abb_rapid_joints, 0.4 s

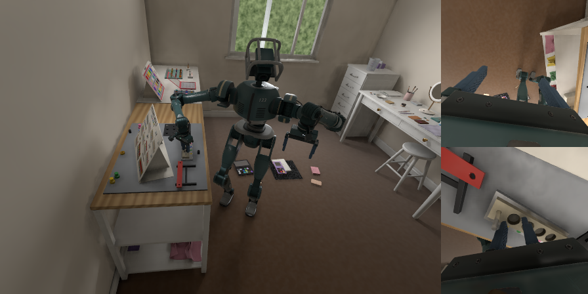R joints 64 63 -69 106 -95 95 56, 407 -310 58, -13 4 -99, -26 -97 0, 30. L joints 109 52 -81 83 100 -115 34, 478 327 318, 0 0 -100, 0 -100 0, 110. Torso joints 331. Base. Camera 1379 285 906, -76 -28 -59, -40 92 7
T_ROB_R: MoveAbsJ [64.4,63.2,-69.4,105.9,-94.9,95.1,56.0], vmax, fine, tool0;
T_ROB_R: g_MoveTo 30.5;
T_ROB_L: MoveAbsJ [109.1,52.3,-81.0,83.1,99.6,-115.1,34.0], vmax, fine, tool0;
T_ROB_L: g_MoveTo 110.0;
Set_torso [331.0];
Set_base [0.0,0.0,0.0];

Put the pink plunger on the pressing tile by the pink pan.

T_ROB_R: MoveAbsJ [64.6,74.7,-66.4,113.1,-91.5,95.4,52.4], vmax, fine, tool0;
T_ROB_R: g_MoveTo 34.5;
Set_base [0.0,0.1,0.0];
